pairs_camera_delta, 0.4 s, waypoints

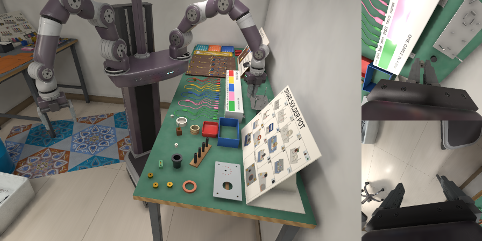R -499 6 918, 0 81 59, 86 -30 42, 94. L 371 -135 1156, -1 81 58, 98 -9 15, 14. Base. Camera 1482, 0 -81 -58

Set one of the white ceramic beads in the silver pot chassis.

R: position x=-1 y=+0 z=+0 rotation rx=-0.1 ry=+0.0 rz=+0.0 | L: position x=+77 y=-15 z=+42 rotation rx=+0.1 ry=-0.5 rz=-1.3 grip=-3 | base forward=+0 left=+0 turn_left=+0.0
